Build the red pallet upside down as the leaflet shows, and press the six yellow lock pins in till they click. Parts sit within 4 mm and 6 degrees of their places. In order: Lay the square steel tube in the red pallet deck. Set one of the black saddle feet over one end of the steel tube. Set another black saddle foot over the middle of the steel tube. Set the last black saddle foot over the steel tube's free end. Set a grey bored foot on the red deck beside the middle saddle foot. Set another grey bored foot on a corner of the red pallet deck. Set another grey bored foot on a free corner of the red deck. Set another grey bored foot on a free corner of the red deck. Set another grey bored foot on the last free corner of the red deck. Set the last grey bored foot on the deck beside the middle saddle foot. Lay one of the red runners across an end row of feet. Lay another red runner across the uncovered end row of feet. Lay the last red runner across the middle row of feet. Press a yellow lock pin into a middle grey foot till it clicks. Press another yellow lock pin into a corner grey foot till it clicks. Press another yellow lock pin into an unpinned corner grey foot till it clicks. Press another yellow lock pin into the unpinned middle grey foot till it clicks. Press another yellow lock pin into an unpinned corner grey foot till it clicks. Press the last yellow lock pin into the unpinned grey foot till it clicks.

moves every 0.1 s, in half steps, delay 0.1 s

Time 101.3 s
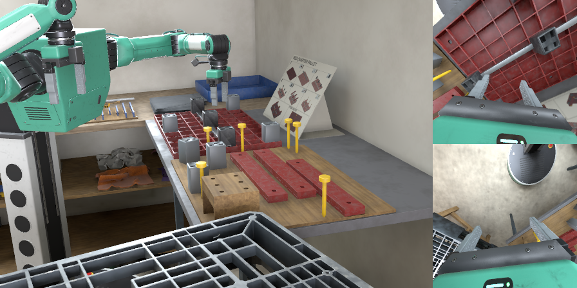C517 R404563559499600500530500595110e335549512 L496607719500600500551500586070e459560802

L483494395500522500500
L485494395500520500500
L484496393500520500500
L482496393498520498500
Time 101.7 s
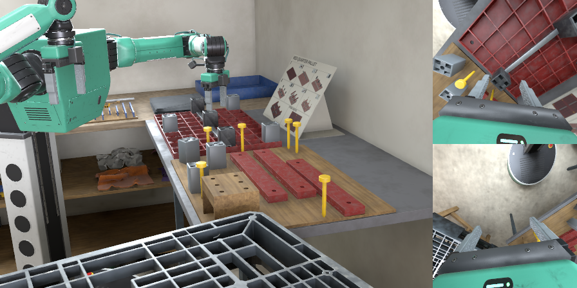C517 R404563559499600500530500595110e335549512 L493606695500600500564500577070e474560783

L483496395498520498500e551494404
L483496397500522500500
L483494395500522500500
L485494395498520500500
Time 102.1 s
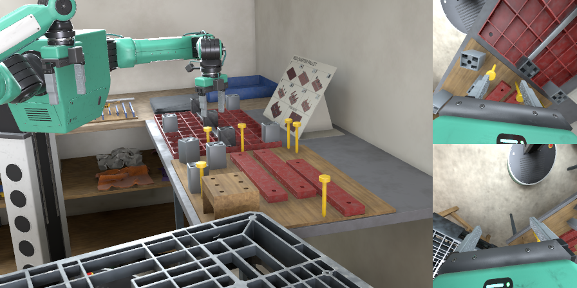C517 R404563558500600500530500595110e335549512 L489606672500600501576499565070e484559762

L485496395498520500500
L483496397498520500500
L483496397498520500500e515492394
L483496397500520498500
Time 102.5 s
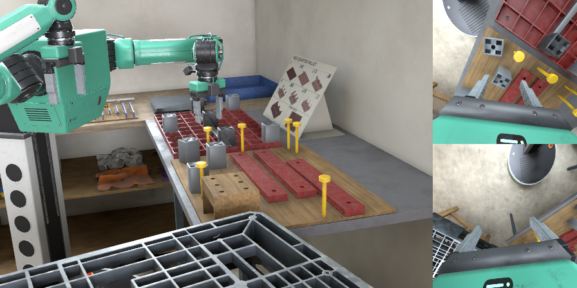C517 R404563558499600500530500595110e335549512 L486605648499600500585500553070e489558738

L483496397500522498500
L483500397498522500500
L485504397498520500500
L485506399498520498500
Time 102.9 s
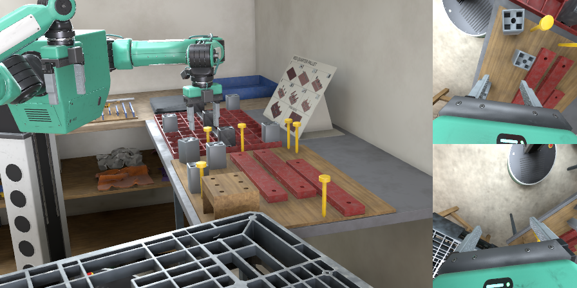C517 R404563558500600500530500595110e335549512 L482605625499600501592500538070e488558715

L483510399498520498500e477500396
L484520405500516500500e472504403
L486530415500514500500e469512412
L491536443
